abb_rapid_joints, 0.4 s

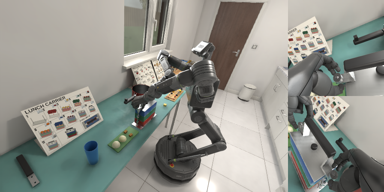R joints 112 14 -101 126 -120 79 -64, 370 62 193, 2 18 -98, 99 9 4, 30, tips 16 24 124, 23 69 125, 6 69 125, -10 41 64, -22 39 59. L joints -22 139 7 121 82 -12 63, 464 259 190, 0 -17 -99, -99 16 -3, 30, tips 15 -24 124, 24 -69 126, 6 -69 125, -10 -41 62, -21 -40 58. Torso joints 259. Base. Camera 363 1037 764, 8 -85 -51, -99 -14 9
T_ROB_R: MoveAbsJ [112.5,13.6,-100.9,125.5,-119.9,78.9,-63.7], vmax, fine, tool0;
T_ROB_R: g_MoveTo 29.6;
T_ROB_R: Set_thumb [15.5,24.5,124.4];
T_ROB_R: Set_index [23.3,69.0,125.2];
T_ROB_R: Set_middle [6.0,69.2,125.4];
T_ROB_R: Set_ring [-10.1,41.2,63.7];
T_ROB_R: Set_little [-21.6,39.0,58.7];
T_ROB_L: MoveAbsJ [-22.3,138.5,6.8,120.7,81.7,-12.0,63.2], vmax, fine, tool0;
T_ROB_L: g_MoveTo 29.7;
T_ROB_L: Set_thumb [15.2,-24.3,124.3];
T_ROB_L: Set_index [24.1,-69.4,125.7];
T_ROB_L: Set_middle [6.2,-68.7,124.8];
T_ROB_L: Set_ring [-10.0,-40.6,62.1];
T_ROB_L: Set_little [-21.4,-39.6,57.7];
Set_torso [259.0];
Set_base [0.0,0.0,0.0];

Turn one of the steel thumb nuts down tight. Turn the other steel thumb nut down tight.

T_ROB_R: MoveAbsJ [111.5,19.7,-101.3,125.9,-120.8,66.6,-81.0], vmax, fine, tool0;
T_ROB_R: g_MoveTo 29.2;
T_ROB_R: Set_thumb [15.8,25.1,124.4];
T_ROB_R: Set_index [23.3,68.5,125.1];
T_ROB_R: Set_middle [5.9,69.2,125.4];
T_ROB_R: Set_ring [-10.1,40.2,65.6];
T_ROB_R: Set_little [-21.3,38.9,59.1];
T_ROB_L: MoveAbsJ [-25.3,132.4,16.6,125.3,62.2,-32.4,93.5], vmax, fine, tool0;
T_ROB_L: g_MoveTo 29.6;
T_ROB_L: Set_thumb [15.3,-24.9,124.3];
T_ROB_L: Set_index [24.1,-68.8,125.3];
T_ROB_L: Set_middle [6.2,-68.6,124.8];
T_ROB_L: Set_ring [-10.0,-40.6,65.4];
T_ROB_L: Set_little [-21.0,-39.7,58.4];
Set_base [-0.1,0.0,0.0];
